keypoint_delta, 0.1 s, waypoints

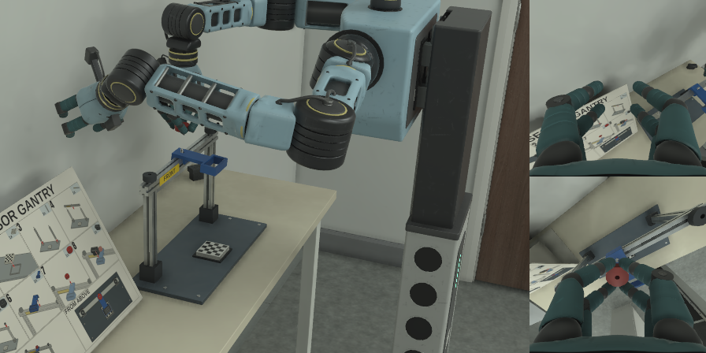R -146 623 1681, 0 100 0, 76 0 65, 3, tips 19 -10 129, 19 9 130, -19 9 129, -19 -10 130. L -301 523 1414, -52 57 64, 78 0 63, 38, tips 18 27 131, 19 -27 131, -19 -27 131, -19 27 131. Base. Camera 924, 2 40 92, 100 -4 0

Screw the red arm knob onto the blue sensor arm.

R498525500504500504498500497t499504499i500489496m500492497r500510496 L500499500500502500500502500i500500501m500501500r500500500 B500500500
